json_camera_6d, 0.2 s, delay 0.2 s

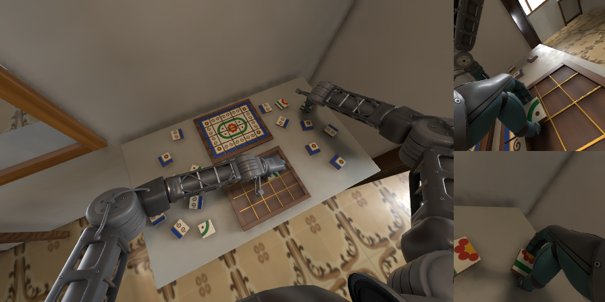R 400 -226 875, 0 39 92, 54 -77 32, 58, tips 15 10 124, 24 83 126, 6 84 126, -10 40 66. L 183 87 725, 11 34 93, -90 42 -5, 46, tips 16 -16 124, 24 -77 126, 6 -77 125, -10 -42 57. Base. Head -19 67. Camera 733, 0 -39 -92
{"right": {"position": [0.400, -0.226, 0.875], "rotation": [-0.839, -0.500, 0.215, 0.544, -0.774, 0.324], "gripper": 0.058, "thumb": [0.015, 0.010, 0.124], "index": [0.024, 0.083, 0.126], "middle": [0.006, 0.084, 0.126], "ring": [-0.010, 0.040, 0.066]}, "left": {"position": [0.183, 0.087, 0.725], "rotation": [0.413, 0.840, -0.353, -0.904, 0.424, -0.049], "gripper": 0.046, "thumb": [0.016, -0.016, 0.124], "index": [0.024, -0.077, 0.126], "middle": [0.006, -0.077, 0.125], "ring": [-0.010, -0.042, 0.057]}, "base": [0.000, 0.000, 0.000], "head": [-0.333, 1.169]}

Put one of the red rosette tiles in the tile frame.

{"right": {"position": [0.400, -0.226, 0.875], "rotation": [-0.839, -0.500, 0.214, 0.544, -0.774, 0.325], "gripper": 0.033, "thumb": [0.015, 0.018, 0.124], "index": [0.024, 0.075, 0.126], "middle": [0.006, 0.074, 0.126], "ring": [-0.010, 0.040, 0.066]}, "left": {"position": [0.183, 0.087, 0.725], "rotation": [0.413, 0.840, -0.353, -0.904, 0.424, -0.048], "gripper": 0.051, "thumb": [0.016, -0.013, 0.124], "index": [0.024, -0.081, 0.126], "middle": [0.006, -0.080, 0.126], "ring": [-0.010, -0.042, 0.057]}, "base": [0.000, 0.000, 0.000], "head": [-0.332, 1.169]}
